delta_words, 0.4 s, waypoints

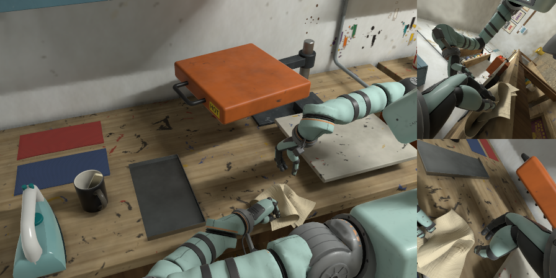R 213 727 800, 15 97 -16, -62 22 75, 24, tips 13 21 105, 18 58 106, 3 57 106. L 170 802 701, 48 77 43, -56 64 -52, 0, tips 12 -33 106, 19 -42 105, 3 -43 106. Camera 832, -1 61 79, 100 1 0

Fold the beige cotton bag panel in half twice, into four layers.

R right 50 down 35 near 21 tipaway 7 ccw 6 tipleft 8 close 1t500500500i500500500m500500500 L right 0 tipaway 0t502488496i498508497m500503498
